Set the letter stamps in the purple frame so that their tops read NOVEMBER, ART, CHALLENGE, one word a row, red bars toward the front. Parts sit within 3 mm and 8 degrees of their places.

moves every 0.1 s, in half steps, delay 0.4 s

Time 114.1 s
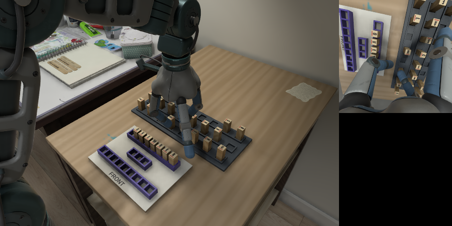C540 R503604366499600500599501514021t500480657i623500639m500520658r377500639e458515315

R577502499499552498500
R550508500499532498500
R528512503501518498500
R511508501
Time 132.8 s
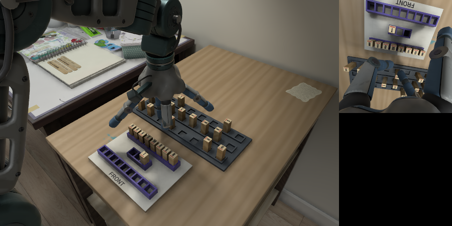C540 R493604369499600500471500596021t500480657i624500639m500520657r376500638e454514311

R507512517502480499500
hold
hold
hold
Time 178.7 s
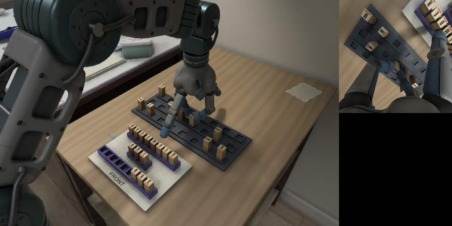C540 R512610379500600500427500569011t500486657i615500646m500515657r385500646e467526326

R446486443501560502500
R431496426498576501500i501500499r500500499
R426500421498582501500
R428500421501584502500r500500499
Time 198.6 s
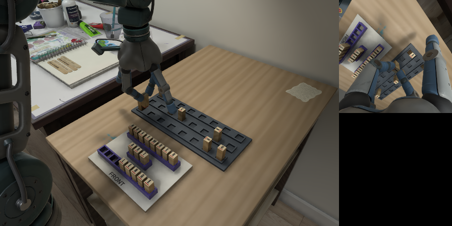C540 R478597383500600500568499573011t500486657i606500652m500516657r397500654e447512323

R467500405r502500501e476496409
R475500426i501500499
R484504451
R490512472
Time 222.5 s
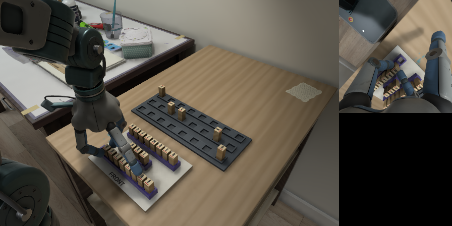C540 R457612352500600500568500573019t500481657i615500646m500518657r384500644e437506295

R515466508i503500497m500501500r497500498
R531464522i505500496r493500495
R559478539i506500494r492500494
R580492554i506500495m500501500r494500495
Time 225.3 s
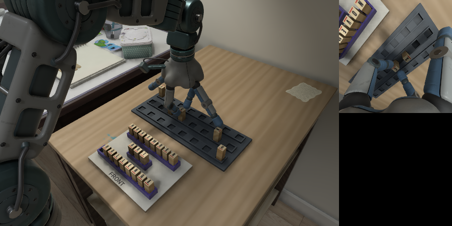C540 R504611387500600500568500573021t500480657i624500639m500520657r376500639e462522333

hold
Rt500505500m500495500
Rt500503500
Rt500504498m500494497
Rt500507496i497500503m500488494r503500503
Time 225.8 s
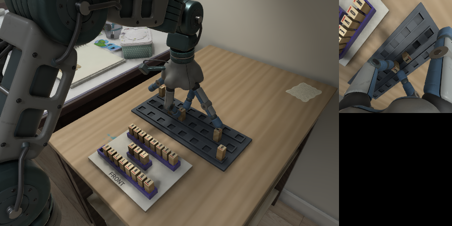C540 R504612387500600500568500573017t500482658i624500639m500518658r376500639e462522333

R500498500t500510494i493500506m500484491r507500506
R500490500t500509495i493500506r507500506
R500476500t500509495i493500506m500484491r507500506
R500450500i493500505m500484492r507500505
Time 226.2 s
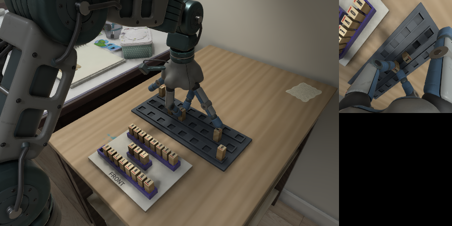C540 R504612387500600500568500573012t500485658i624500639m500516658r376500639e462522333

R497432497i493500505r507500505
R485438490i493500505r507500505
R467460480i493500505r507500505
R440480463
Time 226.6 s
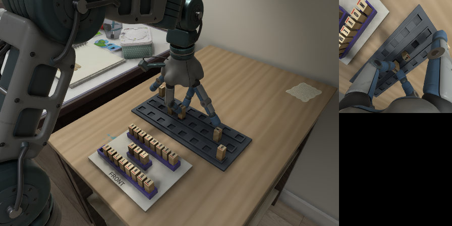C540 R504608387500600500568500573011t500486657i616500645m500515657r384500645e462522333

R417492449i498500501r502500501e454464434
R404498442i502500499r498500498
R404500442
R405500444t500509496i499500500r502500501
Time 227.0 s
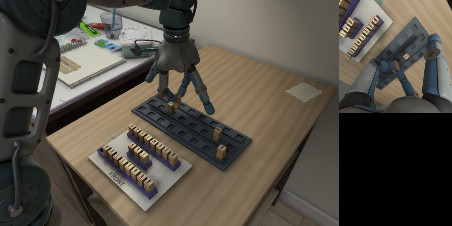C540 R500597384500600500568499573011t500486657i608500651m500515657r392500651e458517329

R404500442i501500500r506500504
R404500442
R407500445i498500501r504500502
R420500452i499500500r500500499
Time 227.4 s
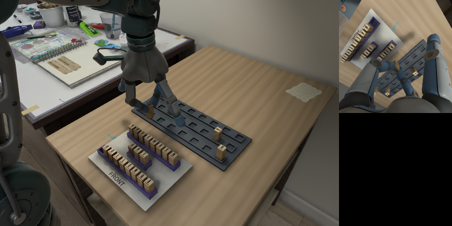C540 R480597372501600501569499573011t500486657i608500651m500515657r392500650e447510314

R437502462
R458506477i498500501r502500501
R476512488i494500503r505500503
R490524494
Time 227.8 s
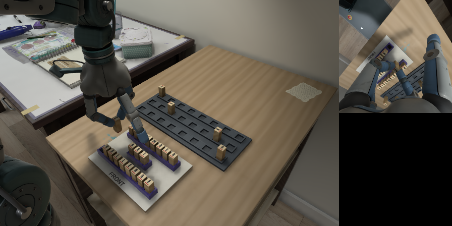C540 R461597360501600501569499573011t500485657i607500652m500515657r398500654e437506298

R498534499
R500532500i495500502r501500500
R500522500
R499512498
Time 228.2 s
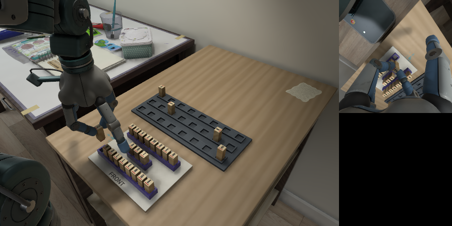C540 R453599355501600500569499573011t500485657i604500653m500515657r400500655e435506291

hold
hold
Rt500509496i502500499r498500499
Ri507500497r493500497
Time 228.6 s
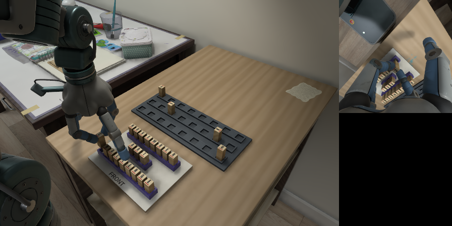C540 R453605355500600500568500573011t500485657i598500655m500515657r402500656e435506293

hold
Ri507500496r493500496
Ri506500496r494500496
Ri506500496r494500496
Ri506500496r494500496
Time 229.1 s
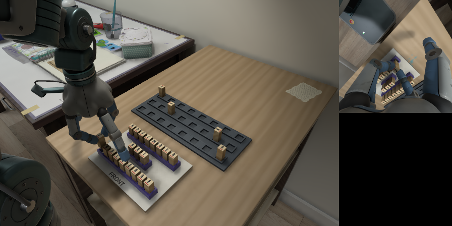C540 R453605355500600500568500573011t500485657i600500655m500515657r400500655e435506293

Ri506500496r494500496
Ri506500496r494500496
hold
hold
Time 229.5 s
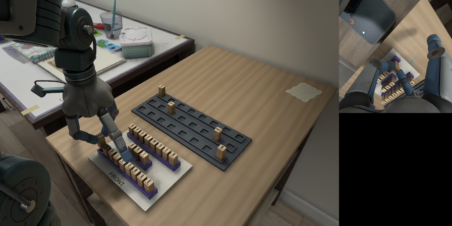C540 R453605355500600500568500573011t500485657i608500650m500515657r392500650e435506293

R500502500
R500506500
R500510500
R500512500
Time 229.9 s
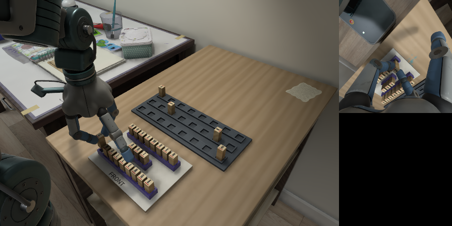C540 R453605355500600500568500573011t500485657i615500646m500515657r385500646e435506293

R500512500
R500512500
R500512500
R500512500
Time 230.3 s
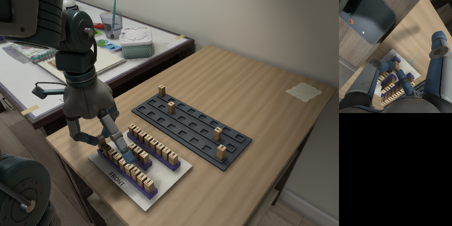C540 R453606355500600500568500573011t500485657i615500645m500515657r385500645e435506294

R500510500
R500510500
R500512500
R500510500
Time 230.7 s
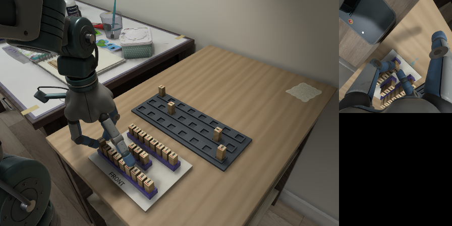C540 R453609355500600500568500573011t500485657i615500645m500515657r385500645e436506296

R500506500
hold
hold
Rt500506497i504500497m500489495r498500499
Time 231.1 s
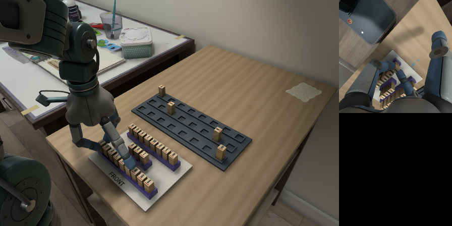C540 R453611355500600500568500573011t500485657i615500645m500515657r385500645e436506297

Rt500502499i501500499m500497498r499500500
Rt500499500i499500500m500501500r501500500
Rt500497500m500504500
Rt500495500i499500501m500505500r501500500
Rt500487500i504500498m500513500r497500498
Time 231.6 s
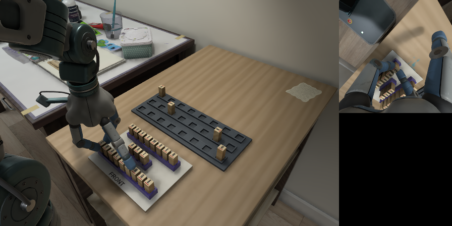C540 R453611355500600500568500573011t500485657i616500645m500515657r384500645e436506297

Rt500489500i505500497m500510500r493500495
Rt500493500i507500495r493500494
Rt500499500m500502500
Ri504500496
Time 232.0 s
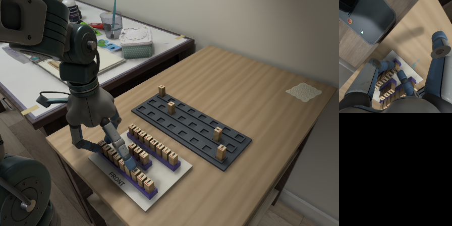C540 R453612355500600500568500573018t500482657i615500645m500518657r384500644e436506298

R500496500
R500486500
R502472499
R504454501500498500500
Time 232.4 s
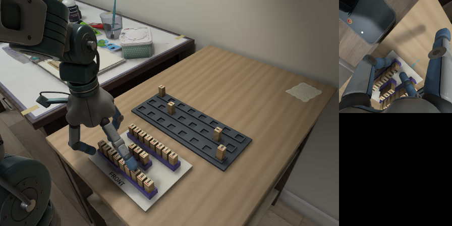C540 R453612355500600500568500573038t500472658i622500640m500528658r377500639e436506298

R509436504500492500500
R523424506500480500500
R540418509498466501500
R560416514498452501500
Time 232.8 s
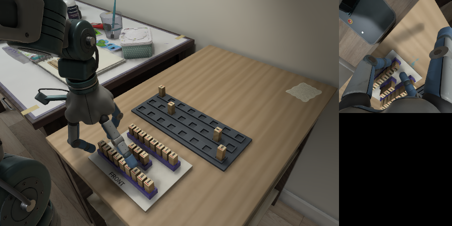C540 R453609355500600500568500573037t500472658i624500638m500528658r376500639e436506296

R572422519500442500500
R578436519500436500500
R576452518499438498500
R563468515499450498500
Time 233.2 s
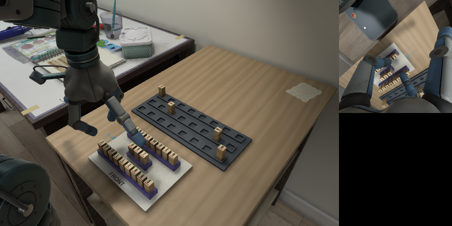C540 R458593356500600500557500582037t500472658i624500638m500528658r376500638e435506291

R545480512499462498500
R529490508499476498500
R516494504499488498500
hold
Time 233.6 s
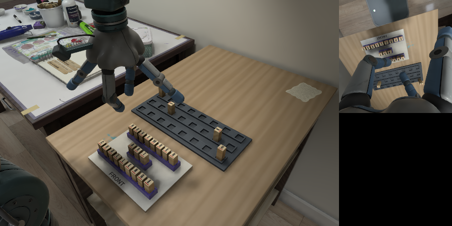C540 R473579360499600501517500599037t500472658i624500638m500528658r376500638e439506297

R501500502
R501502502500500500500
hold
hold
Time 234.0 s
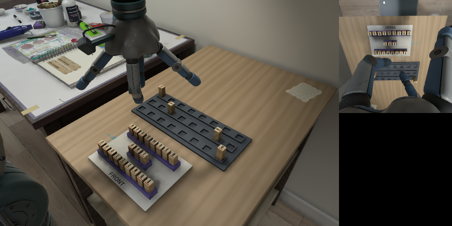C540 R480576362500600500497500600037t500472658i624500638m500528658r376500638e442507300

hold
hold
hold
hold
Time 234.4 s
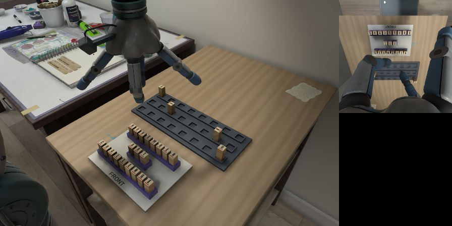C540 R480576362500600500497500600037t500472658i624500638m500528658r376500638e442507301

hold
hold
hold
hold
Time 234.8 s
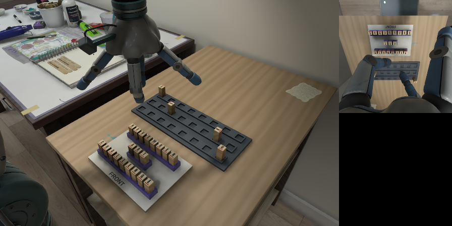C540 R480576362500600500497500600037t500472658i624500638m500528658r376500638e442507301

hold
hold
hold
hold
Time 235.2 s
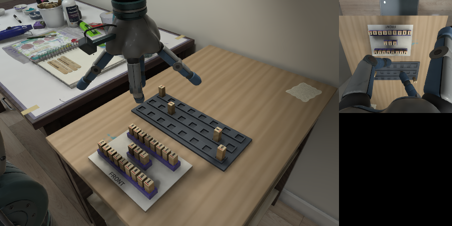C540 R480576362500600500497500600037t500472658i624500638m500528658r376500638e442507301

done
